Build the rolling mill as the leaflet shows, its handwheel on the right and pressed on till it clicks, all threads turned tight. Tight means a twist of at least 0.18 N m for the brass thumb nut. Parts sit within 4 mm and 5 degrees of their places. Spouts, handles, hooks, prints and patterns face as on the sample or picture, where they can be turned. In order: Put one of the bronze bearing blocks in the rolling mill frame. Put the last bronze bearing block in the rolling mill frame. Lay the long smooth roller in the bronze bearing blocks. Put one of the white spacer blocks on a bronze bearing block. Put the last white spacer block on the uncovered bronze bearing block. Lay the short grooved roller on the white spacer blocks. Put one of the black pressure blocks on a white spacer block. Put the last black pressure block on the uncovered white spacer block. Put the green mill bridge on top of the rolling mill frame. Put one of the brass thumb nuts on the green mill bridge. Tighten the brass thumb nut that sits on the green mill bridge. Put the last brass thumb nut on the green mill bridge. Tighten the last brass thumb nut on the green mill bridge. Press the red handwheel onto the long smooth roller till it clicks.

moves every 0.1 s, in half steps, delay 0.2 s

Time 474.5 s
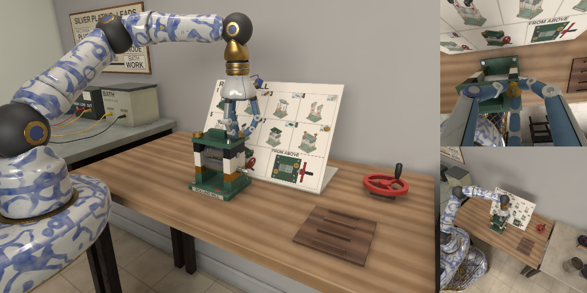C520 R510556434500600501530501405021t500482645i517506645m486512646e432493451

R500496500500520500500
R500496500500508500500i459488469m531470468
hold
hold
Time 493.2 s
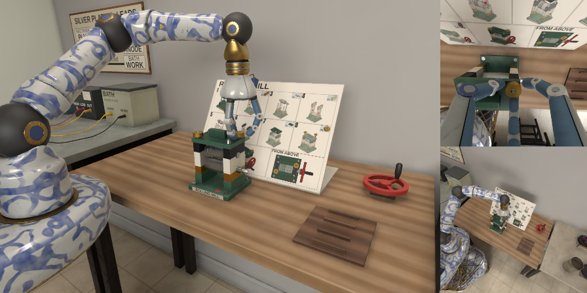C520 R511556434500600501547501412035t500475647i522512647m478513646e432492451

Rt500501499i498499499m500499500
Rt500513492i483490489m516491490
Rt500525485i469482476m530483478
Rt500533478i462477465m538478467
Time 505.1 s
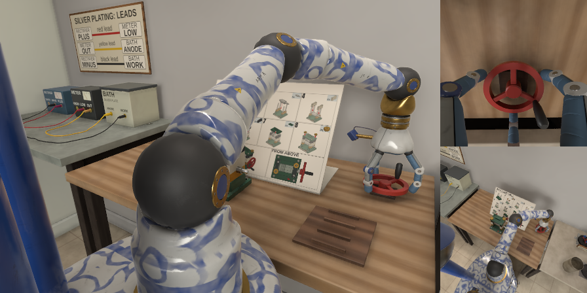C520 R603589419500600500590500543101t500441647i550529647m449529647e527509396

Rt500534496i458477487m542477489
Rt500536494i452474483m548474484
hold
hold
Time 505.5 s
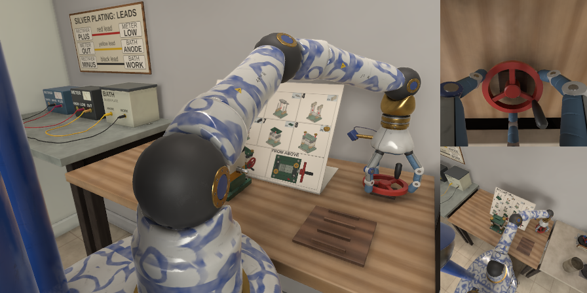C520 R604589419500600500590500543097t500442647i548526647m451527647e528509396

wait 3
R498498498
hold
hold
R498482498
R496464498502502504500
R488452492508510514500e510478484
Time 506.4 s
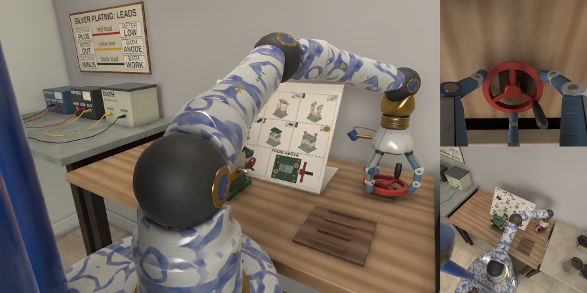C520 R603589419500600500590500543096t500443647i547526646m452528647e527509396

R476450484517520526500e518472476
R461458475519524532500i453475482m547473483
R449468467519524536500
R437478463517526538500
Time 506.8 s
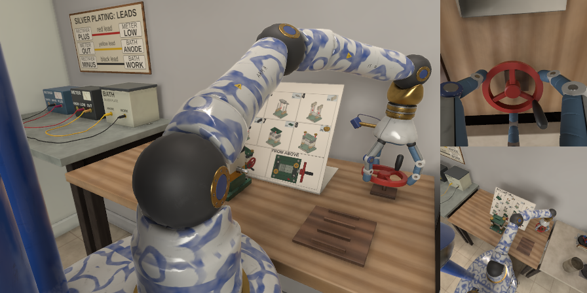C520 R600581418491599506593506536096t500443647i547526646m451528647e529504393

R431486459515526540500
R427492459513524540500
R425496459513522542500e504480480
R423498468511522542500e504486486
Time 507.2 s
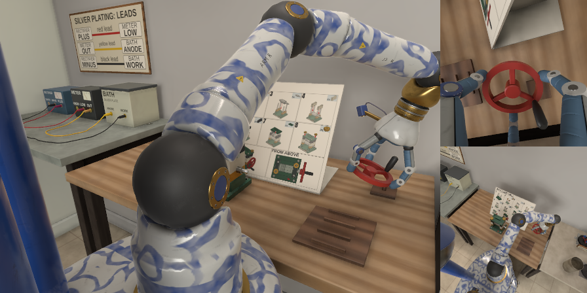C520 R588576410468592522594527521096t500443647i547526646m451528647e530496387

R421496474509522544500i453476483e506488486
R420496484509520544500e506492488
R422498492507518544500e508496490
R422498502507516546500e514492482
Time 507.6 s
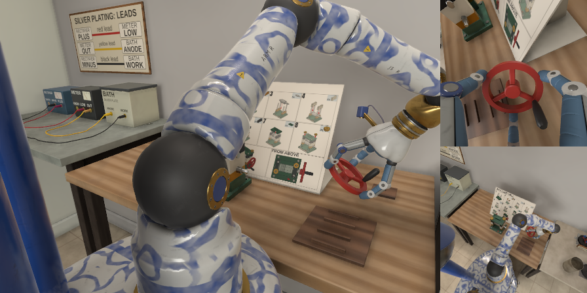C520 R571575404448578536585553509096t500443647i547526646m451528647e530492383

R420498510505516546500e519488474
R420498518505514546500e521488472
R418498526503512548500e523494472
R419500534503510548500e528502475
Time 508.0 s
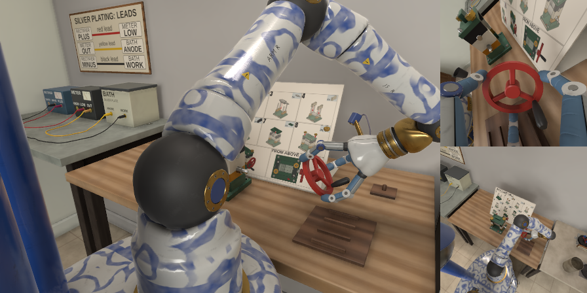C520 R554574404432556547565576503096t500443647i547527646m451528647e533490380

R421500536503508548500e526512487
R425504534501508548500e530524493
R431512531501506548500e538536493
R444522525501504542500e546548493
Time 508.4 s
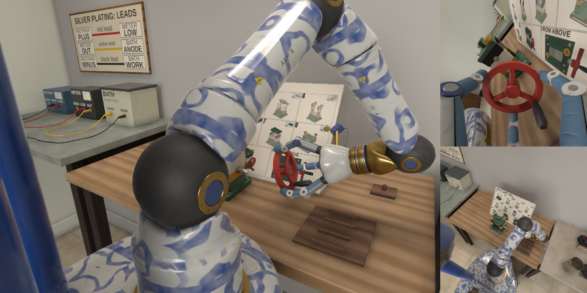C520 R537573410421530553535594500096t500443647i547527646m451528647e538490375

R460528519501502536500e546554493
R478528510500502524500e538548493
R492524502500500512500e528534491
R498514500500500504500
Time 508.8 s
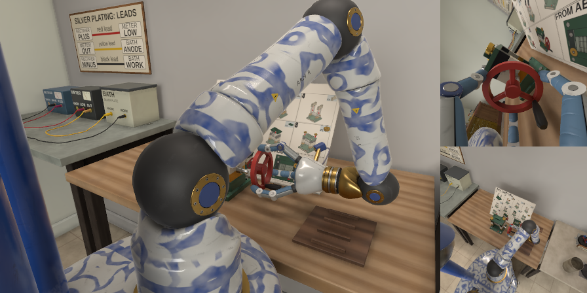C520 R525577416417504556505600500096t500443647i547527646m451528647e546499374

R500504500
hold
hold
hold
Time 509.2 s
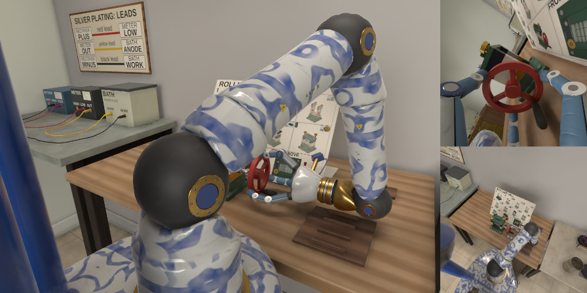C520 R524580416417500556499600500096t500443647i547527646m451528647e550504373

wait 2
R494500504
R486502510
R484500512
R484500510
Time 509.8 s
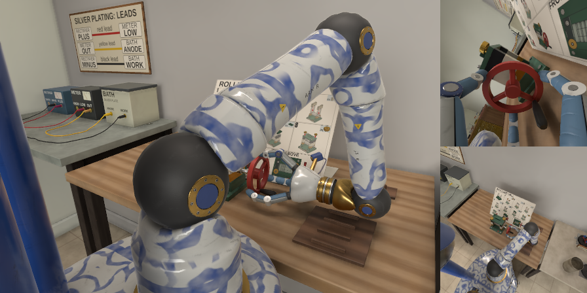C520 R523580417417500556500600500096t500443647i547527646m451528647e550503373

R486498508
R488498508
R492498504
hold
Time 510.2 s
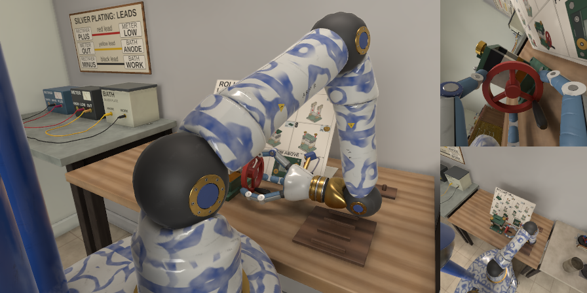C520 R520580419417500556500600500096t500443647i547527646m451528647e548503375

hold
hold
R496500504
R490500506
R486498508
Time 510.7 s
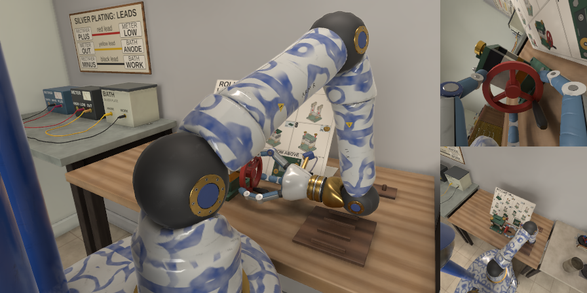C520 R519580420417500556500600500096t500443647i547527646m451528647e548503375

R486498508
R486498508i452476482m548474483
R486498510500498500500
R484498512
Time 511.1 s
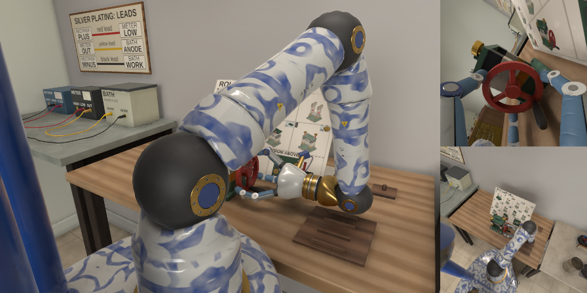C520 R517580421417500556500600500096t500443647i547527646m451528647e547502376

R480500512i453476483m547474484
R480500512i455473483m547473484
hold
hold
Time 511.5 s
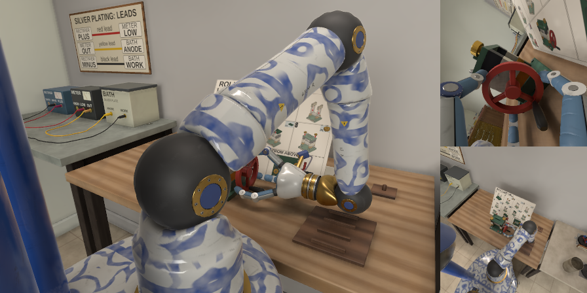C520 R517580422417500556500600500096t500443647i546527646m451528646e547502376

R486498508
R490498504
R496498502
R500498498
R504498496
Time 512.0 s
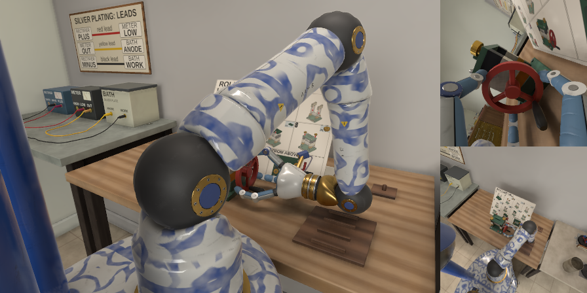C520 R517580421417500555500600500096t500443647i547526646m451528647e547502376

R506498494
R506498494
hold
hold
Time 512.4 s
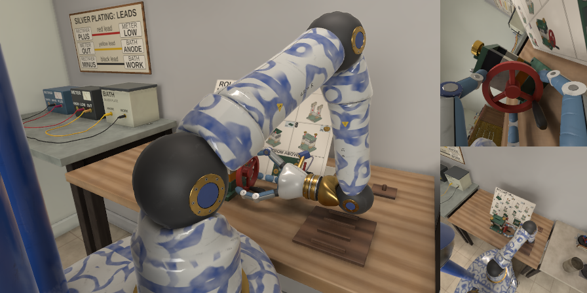C520 R517580421417500555500600500096t500443647i547526646m451528647e547503376

Rt500525498i464480491m536479492
Rt500509500i487493499m513493499
Rt500499500i500500501m499500500
Rt500499500i501500500m499500500
Rt500498500i501500500m499500500
Rt500498500i501500500m499501500
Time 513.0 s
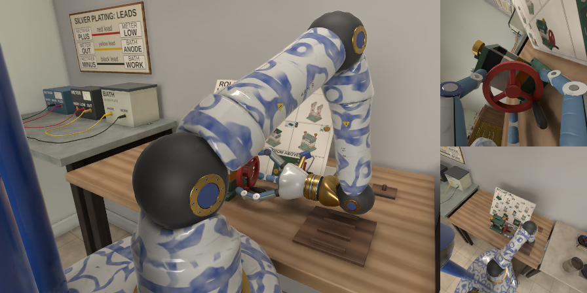C520 R518580421417500556500600500100t500441647i549528647m449529647e547503376

Rt500495500i505503500m496502500
Rt500491500i511507500m490506500
Rt500493500i509506500m493504500
Ri505503500
